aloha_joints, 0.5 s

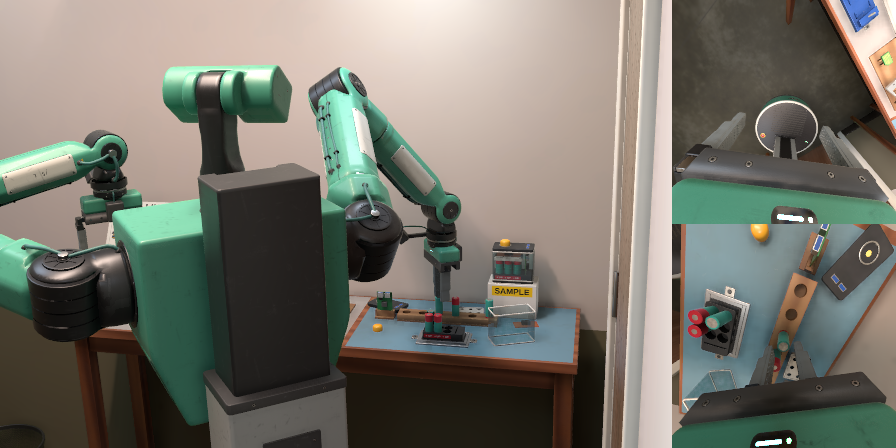R joints 123 13 132 103 57 41 12, 432 -607 67, 0 0 -100, 99 -17 0, 29. L joints 103 36 -82 117 -74 99 -97, 463 108 280, 0 0 -100, 0 -100 0, 110. Torso joints 528. Camera -1248 378 806, 88 -38 -28, -41 -91 -5
[1.793, 0.624, -1.428, 2.043, -1.285, 1.728, -1.688, 1.00, 2.145, 0.232, 2.296, 1.799, 0.988, 0.721, 0.203, 0.26, 0.528]

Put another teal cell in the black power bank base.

[1.793, 0.624, -1.428, 2.043, -1.285, 1.728, -1.687, 1.00, 2.128, 0.249, 2.314, 1.793, 1.003, 0.700, 0.190, 0.26, 0.528]
